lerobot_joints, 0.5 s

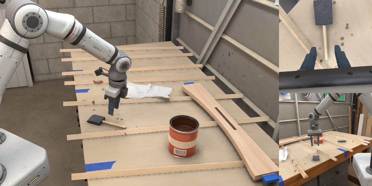R joints -68 32 98 10 55 52, 233 505 1008, -16 -3 -99, -16 99 0, 40. Torso joints 552. Camera 841 -308 1660, -44 75 -50, 86 51 0
{"j1.pos": -67.7, "j2.pos": 32.4, "j3.pos": 98.2, "j4.pos": 10.0, "j5.pos": 54.9, "j6.pos": 52.3, "grip.pos": 36, "t1.pos": 551.8}

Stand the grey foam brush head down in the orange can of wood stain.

{"j1.pos": -65.5, "j2.pos": 38.4, "j3.pos": 97.3, "j4.pos": 10.4, "j5.pos": 50.2, "j6.pos": 50.2, "grip.pos": 17, "t1.pos": 551.9}
